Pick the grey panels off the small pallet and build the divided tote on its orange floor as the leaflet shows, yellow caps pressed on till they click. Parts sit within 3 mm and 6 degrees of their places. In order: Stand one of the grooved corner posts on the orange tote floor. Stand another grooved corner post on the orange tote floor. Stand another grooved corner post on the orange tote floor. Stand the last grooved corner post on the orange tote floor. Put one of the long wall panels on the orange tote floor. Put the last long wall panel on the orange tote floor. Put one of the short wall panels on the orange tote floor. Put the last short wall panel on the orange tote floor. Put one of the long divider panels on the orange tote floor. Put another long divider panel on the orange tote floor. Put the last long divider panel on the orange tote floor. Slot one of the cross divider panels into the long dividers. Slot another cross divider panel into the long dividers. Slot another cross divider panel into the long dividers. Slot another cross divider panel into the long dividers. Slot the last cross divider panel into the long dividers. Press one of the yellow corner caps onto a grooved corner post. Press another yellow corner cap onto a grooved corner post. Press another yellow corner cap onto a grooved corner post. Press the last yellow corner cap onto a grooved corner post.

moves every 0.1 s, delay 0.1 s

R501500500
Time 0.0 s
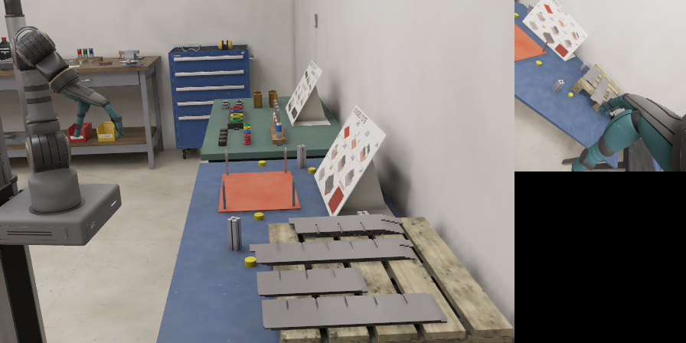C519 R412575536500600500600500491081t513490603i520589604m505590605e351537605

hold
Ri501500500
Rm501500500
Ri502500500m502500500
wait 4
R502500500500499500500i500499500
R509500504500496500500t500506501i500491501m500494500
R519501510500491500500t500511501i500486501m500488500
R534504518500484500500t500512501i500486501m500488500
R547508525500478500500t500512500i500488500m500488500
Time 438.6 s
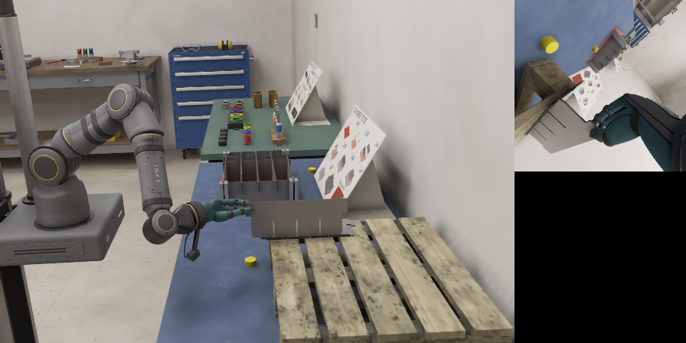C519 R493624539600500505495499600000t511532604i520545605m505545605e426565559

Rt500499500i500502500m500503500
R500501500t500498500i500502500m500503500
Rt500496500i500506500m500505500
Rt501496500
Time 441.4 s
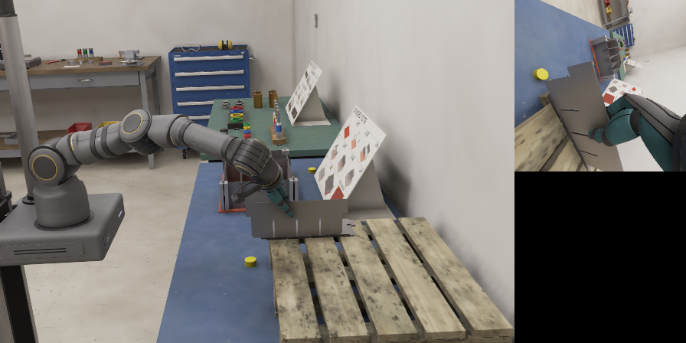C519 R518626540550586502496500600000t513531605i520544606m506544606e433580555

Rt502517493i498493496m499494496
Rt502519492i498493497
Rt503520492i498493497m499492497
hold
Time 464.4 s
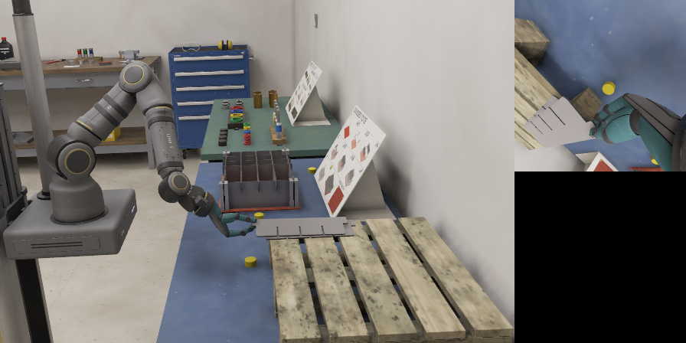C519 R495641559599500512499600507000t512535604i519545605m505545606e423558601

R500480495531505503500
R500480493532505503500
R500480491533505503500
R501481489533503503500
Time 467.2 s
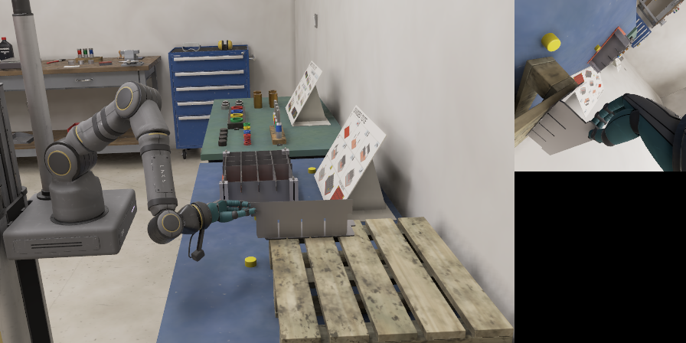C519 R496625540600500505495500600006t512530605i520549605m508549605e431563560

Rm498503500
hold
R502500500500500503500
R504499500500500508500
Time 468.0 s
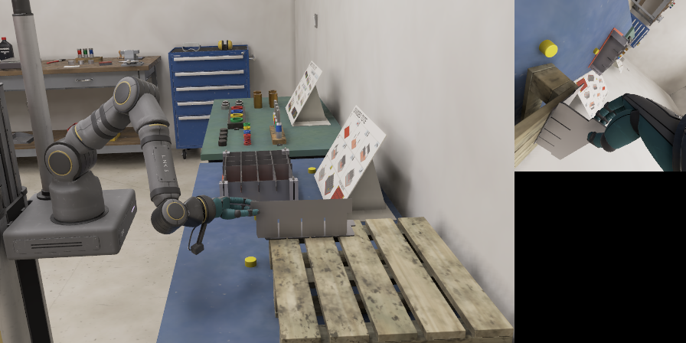C519 R498625540598517504496500600012t512527604i520552605m506552605e429561562

R516496498498501533500
R517496498498502533500
R519496499498502533500
R523497500499502533500
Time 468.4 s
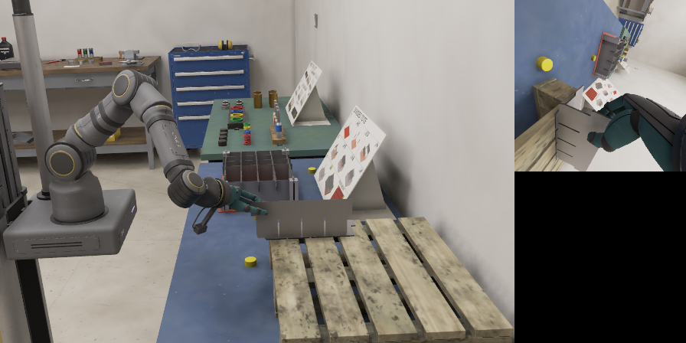C519 R503625540584555503497500600012t512527604i520552605m506552605e428558567

R531499499499501532500
R539501500499501530500
R541502500499501525500
R537503501499501520500
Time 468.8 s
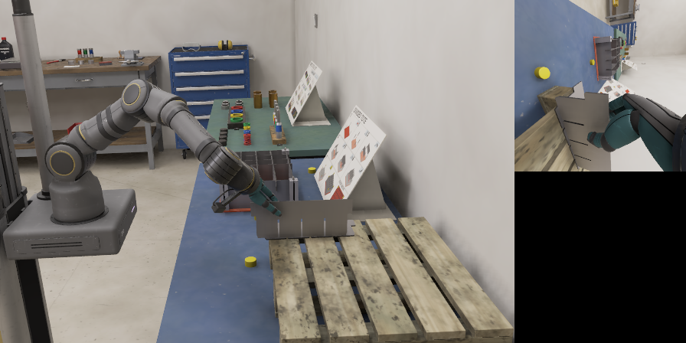C519 R512626540563578502497500600012t512527604i520552605m506552605e433564567

R527502502500501514500t500503501i500497501m500495500
hold
Rt500504500i500496500m500495500
R502500500t500506500i500494500m500495500
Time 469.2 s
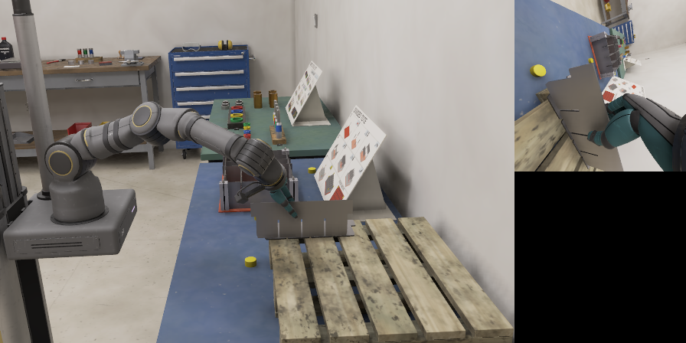C519 R520627540550587501498500600007t512529605i520549606m506548605e438576560

Rt500506500i500494500m500495500
Ri500494500m500495500
Rt501504499i500497499m499498499
Rt502511495i499495497m499495497
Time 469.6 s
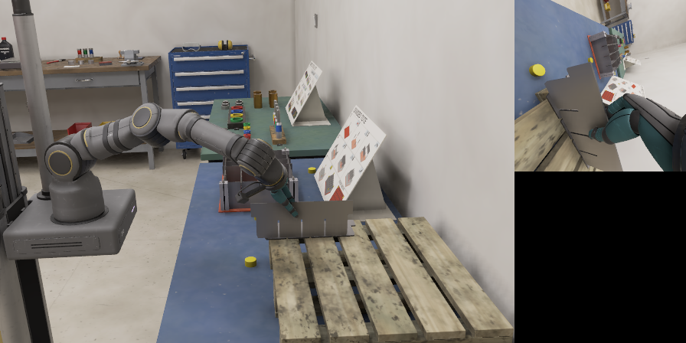C519 R520627540550587501498500600000t512532605i520544606m506544606e438577560

R500495500t502519492i498493496m499493495
R500486500t502519491i497492496m499492495
R500477500t502519492i497491496m499491495
R500474500
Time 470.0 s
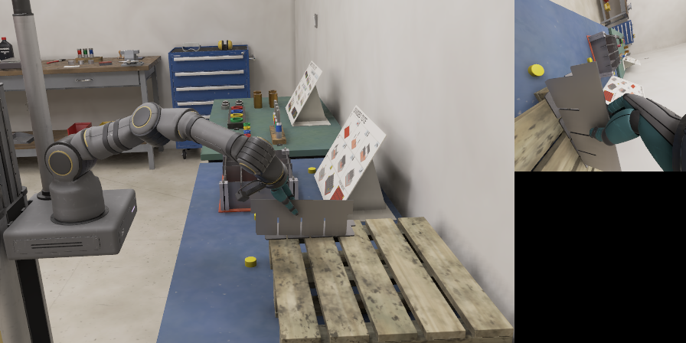C519 R520625540550587501498500600000t512534604i520544605m506544605e438577560

R500477500m499490495
hold
hold
hold
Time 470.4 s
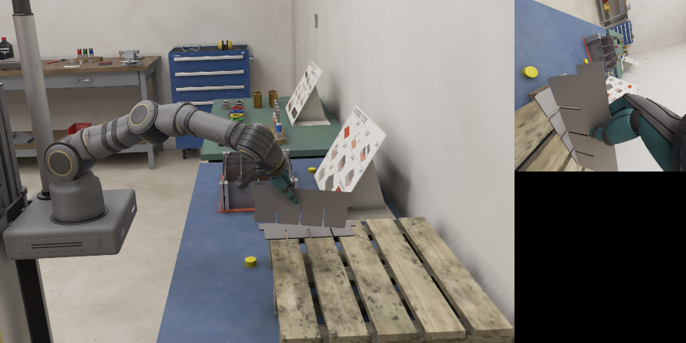C519 R520618540550587501498500600000t513534604i519544605m507544605e437575559

hold
hold
R499499500
R499495503
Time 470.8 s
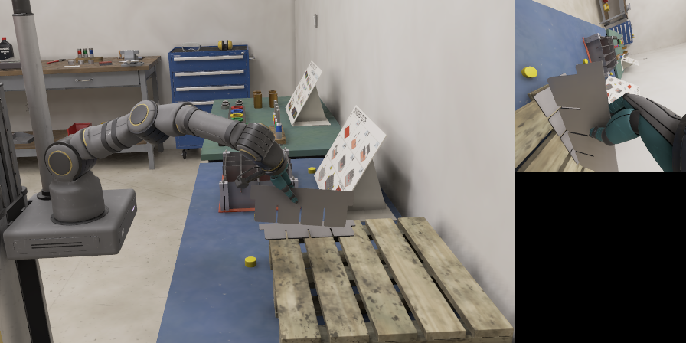C519 R520618540550587501498500600000t513534604i519544605m507544605e437575559

R497488509500499499500
R495482523
R491481542501498498500
R486484560
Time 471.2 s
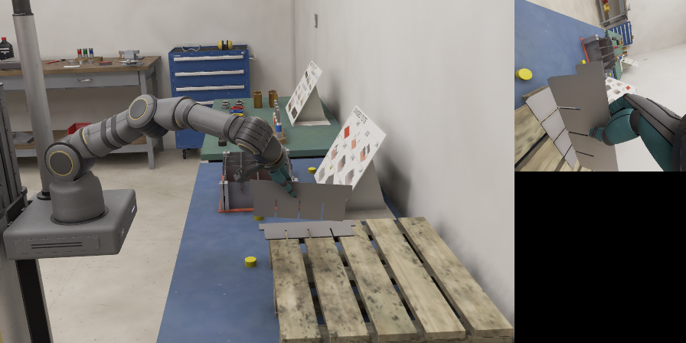C519 R520615544551586501498500600000t513534604i519544605m507544605e436572561

R483489572
R481493577501499499500
R481496579501499499500
R481498580
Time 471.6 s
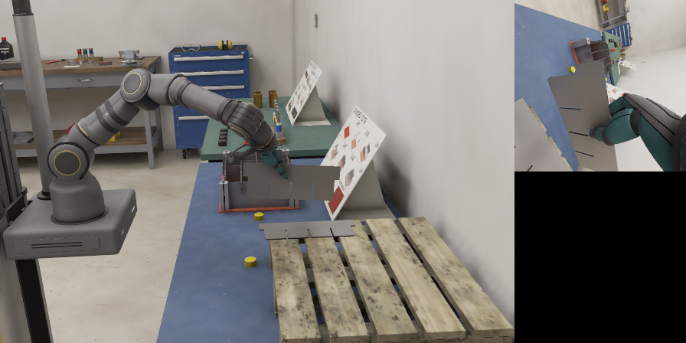C519 R515611567552585503497499600000t513534604i519544605m507544605e430559578

R481500580501498499500e467476536
R481501580
R481502579i499492497m497489494
R481503579501499499500
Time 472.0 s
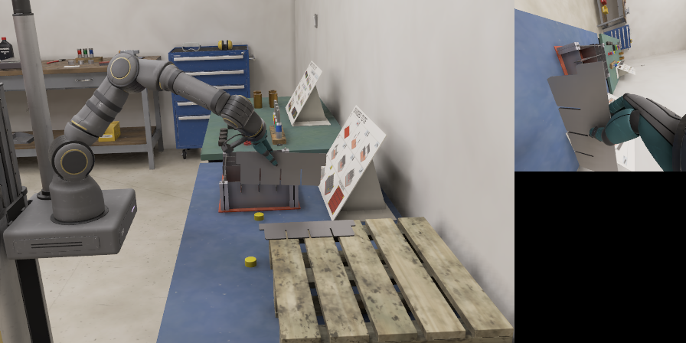C519 R508612596553584504495498600000t513534604i519544605m506544605e417549592

R481504579
R481504580501499499500m501491495
R481505579
R481506579501499499500
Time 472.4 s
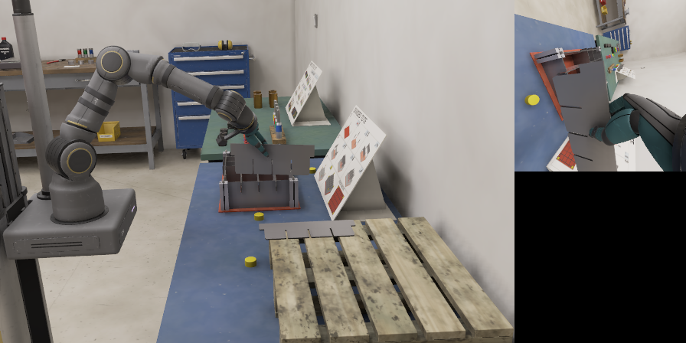C519 R503613619554584505494497600000t513534604i520545606m504543605e410546596

R482507579501499499500
R482508579t500518492
R482510579501499498500
R482513575501499498500e493512527
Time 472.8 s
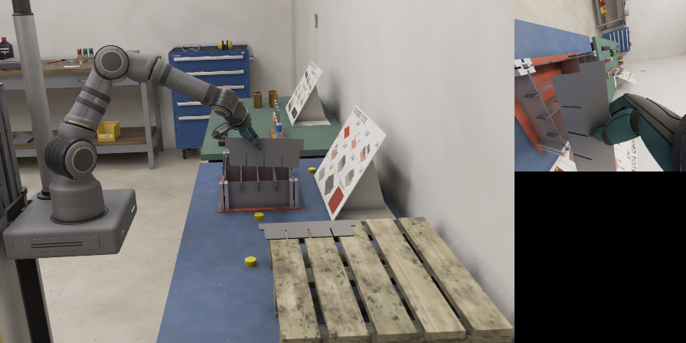C519 R497616648555583506493497600000t513534604i520545606m505544605e405546604

R483516571501498498500
R486518559501498498500
R490519543
R494515525
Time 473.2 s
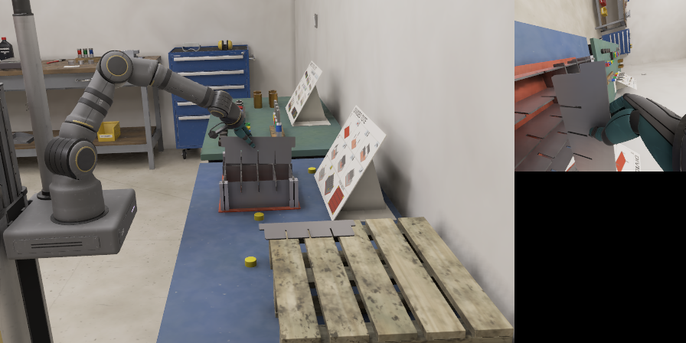C519 R492621667556582508492496600000t513534604i520545606m505544605e404550611

R497509511501499499500
hold
hold
R500500499
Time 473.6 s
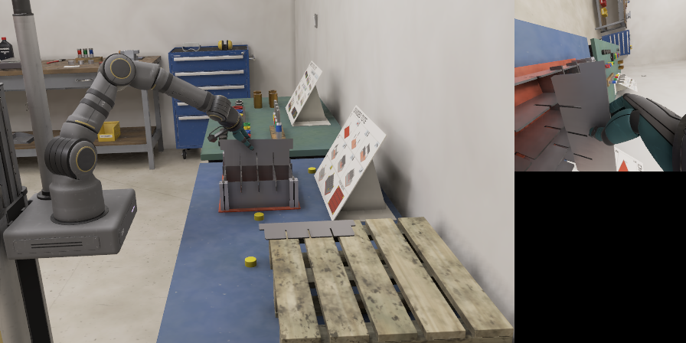C519 R491624672557582509491496599000t513534604i520545606m505544605e404553614

hold
hold
R500501498500498500500
R501502498500495499500t499518492
R501503498500494499500
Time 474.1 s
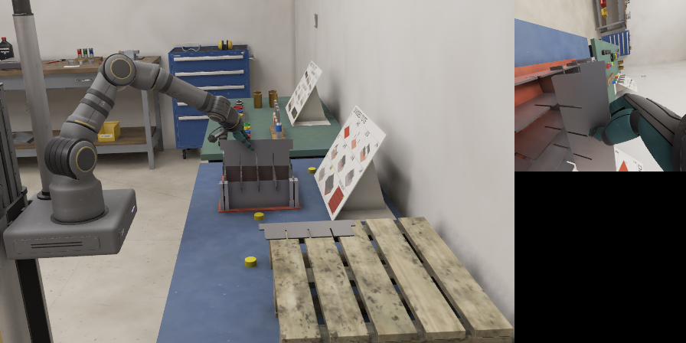C519 R491625672557582509490496599000t513534604i520545606m505544605e405553614

R501503498500493499500
R501502499
hold
hold
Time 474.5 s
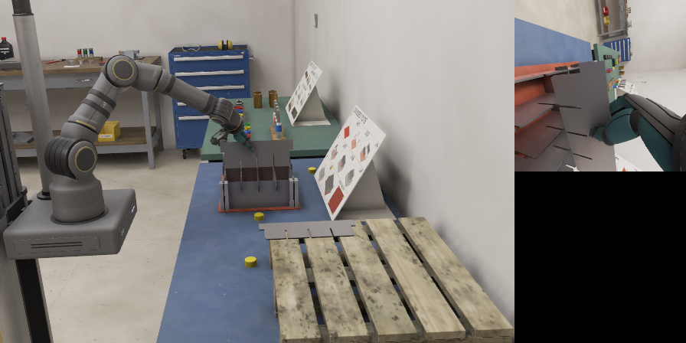C519 R492626672557581513484496599000t513534604i520545606m505544605e406554614

hold
R499503498501500500500
R499506498
R499508498
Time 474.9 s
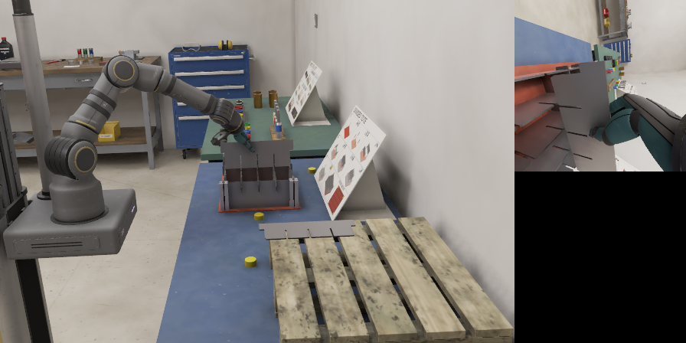C519 R492627672557581514483496598000t513534604i520545606m505544605e407554614

R500508499
R500510499
R500513499
R500516498
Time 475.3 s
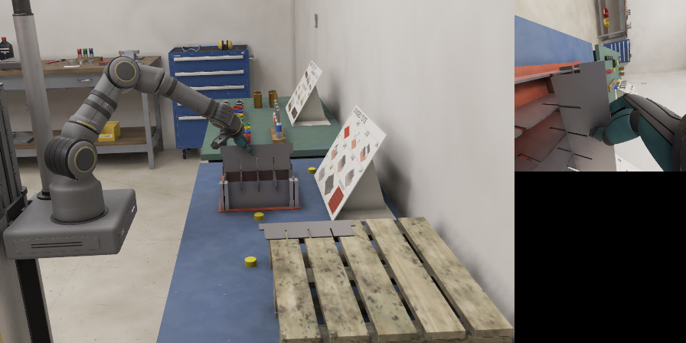C519 R491629672557581514483495598000t513534604i520545606m505544605e407555614

R500518498
R500519499
R500517499
R500511499
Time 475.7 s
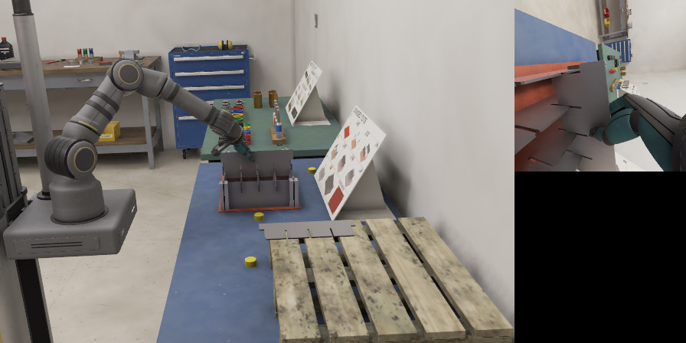C519 R491635672557581514483495598000t513534604i520545606m505544605e409557615

hold
hold
hold
Rt498517492i497491496m499490494
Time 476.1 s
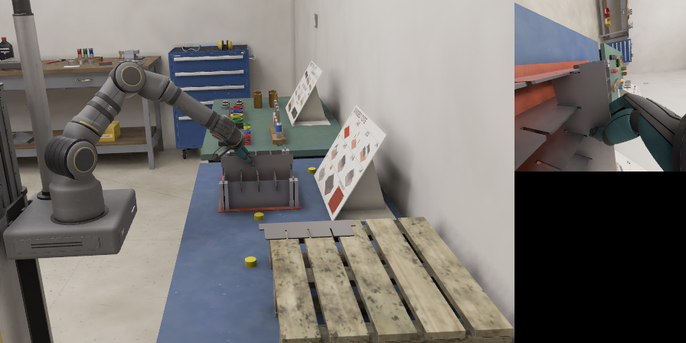C519 R491638672557581514483495598000t513534604i520545606m505544605e410558616

hold
R501500499
R501503499501501500500
R501505499m498491495
R500507499
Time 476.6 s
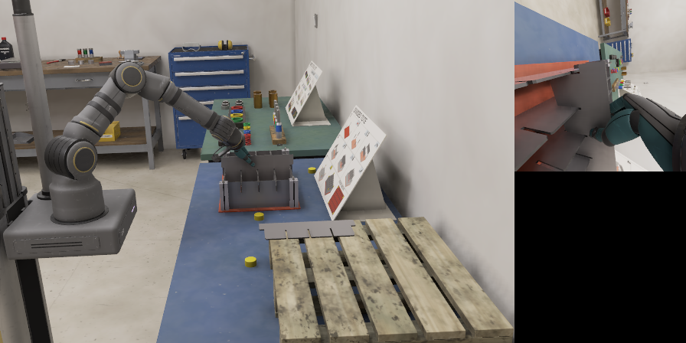C519 R492639672557581514483495598000t512533604i519544605m507543605e410558616

R500507499
R500507499
R500507499
R500507498
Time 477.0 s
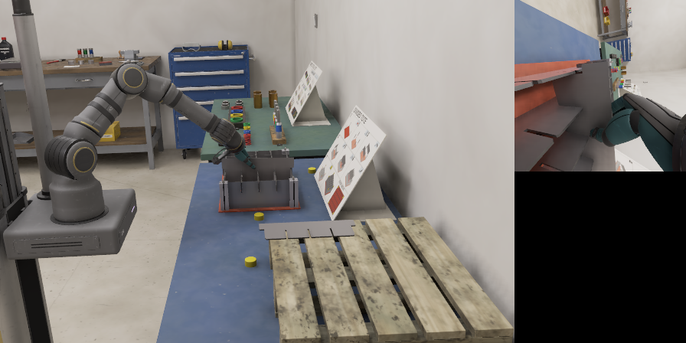C519 R492641672557581514484494599000t511533604i519544605m507543605e411559616

R500505499
R500504499t501518493i499492497
R500504499
hold
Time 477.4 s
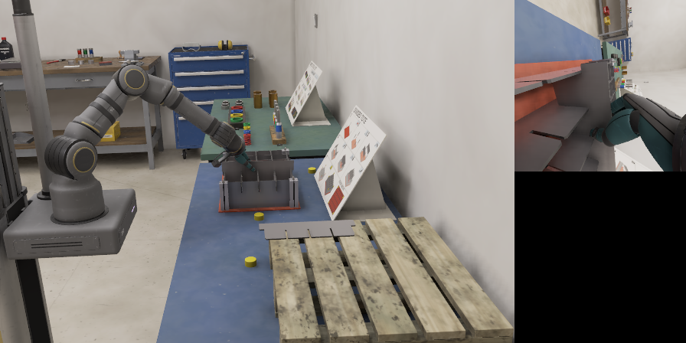C519 R492643672557581514484494599000t512533604i520544605m507543605e412560617

hold
hold
hold
R500505499
R500511499
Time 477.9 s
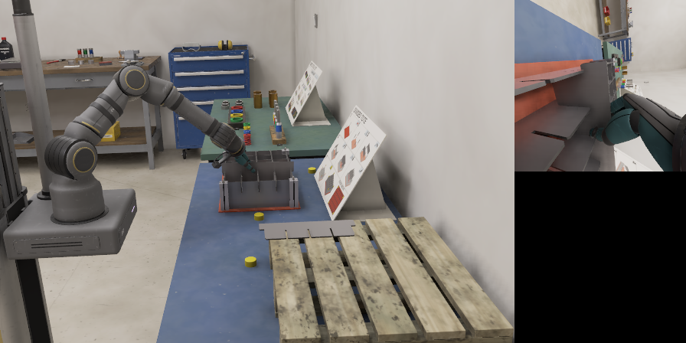C519 R492644672557581514484494599000t512534604i520544605m507544605e412561617

R500516499
R500516499
R500513499
R500509499t500514495i498494498m498492496
